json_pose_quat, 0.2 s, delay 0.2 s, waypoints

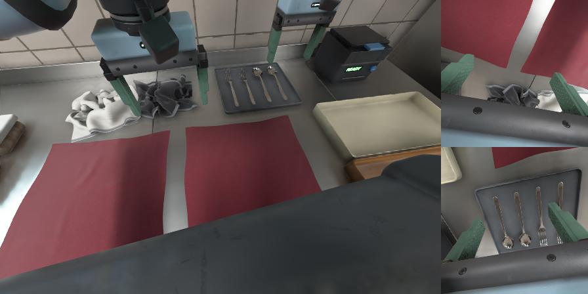R 554 -291 170, 1 0 -100, 5 100 0, 91. L 432 15 188, 0 0 -100, 0 100 0, 110. Base. Head -14 57. Camera 192 -17 387, 52 -13 -84, -25 -97 0
{"right": {"position": [0.554, -0.291, 0.170], "rotation": [0.004, 0.023, 1.000, 0.002], "gripper": 0.091}, "left": {"position": [0.432, 0.015, 0.188], "rotation": [0.000, 0.000, 1.000, 0.000], "gripper": 0.110}, "base": [0.000, 0.000, 0.000], "head": [-0.248, 0.999]}

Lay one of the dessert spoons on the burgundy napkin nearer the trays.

{"right": {"position": [0.595, -0.291, 0.130], "rotation": [0.003, 0.024, 1.000, 0.006], "gripper": 0.064}}
